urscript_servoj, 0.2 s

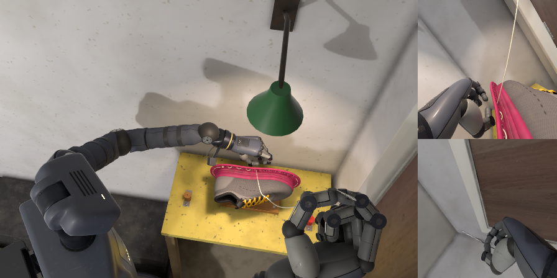R joints 135 42 -30 75 54 -66 130, 332 -345 1110, 38 62 68, 82 -57 6, 0, tips 18 39 107, 19 51 108, 7 45 63, -10 43 56, -22 42 51. L joints 40 32 -39 90 62 -35 -12, 660 91 215, 38 -39 -84, -65 53 -55, 5, tips 18 -32 106, 18 -62 108, 6 -44 74, -10 -40 66, -21 -39 60. Torso joints 768. Base. Camera 119 -448 1487, 28 47 -83, 87 -50 1
servoj([2.3517, 0.7363, -0.5185, 1.3054, 0.9495, -1.1524, 2.2721]) # right
rq_move(255) # right
set_thumb([0.018, 0.039, 0.107]) # right
set_index([0.019, 0.051, 0.108]) # right
set_middle([0.007, 0.045, 0.063]) # right
set_ring([-0.010, 0.043, 0.056]) # right
set_little([-0.022, 0.042, 0.051]) # right
servoj([0.6901, 0.5545, -0.6721, 1.5740, 1.0845, -0.6142, -0.2081]) # left
rq_move(241) # left
set_thumb([0.018, -0.032, 0.106]) # left
set_index([0.018, -0.062, 0.108]) # left
set_middle([0.006, -0.044, 0.074]) # left
set_ring([-0.010, -0.040, 0.066]) # left
set_little([-0.021, -0.039, 0.060]) # left
set_torso([0.768])
set_base([0.000, 0.000, 0.0000])

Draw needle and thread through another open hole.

servoj([2.2901, 0.7980, -0.5313, 1.4279, 1.0231, -1.2128, 2.2730]) # right
set_thumb([0.019, 0.051, 0.099]) # right
set_index([0.022, 0.039, 0.100]) # right
set_middle([0.007, 0.045, 0.064]) # right
set_ring([-0.010, 0.043, 0.057]) # right
rq_move(242) # left
set_little([-0.021, -0.039, 0.059]) # left
set_base([0.000, 0.000, -0.0002])
